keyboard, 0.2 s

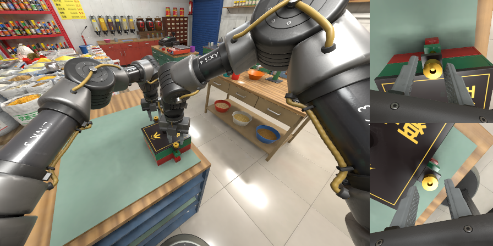R -38 409 349, 0 100 0, 98 0 -18, 39. L -165 439 541, 0 100 0, 97 0 23, 39. Base. Camera 572, 0 66 75, 100 0 0

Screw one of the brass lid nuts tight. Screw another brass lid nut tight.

R> a3 f19 q2
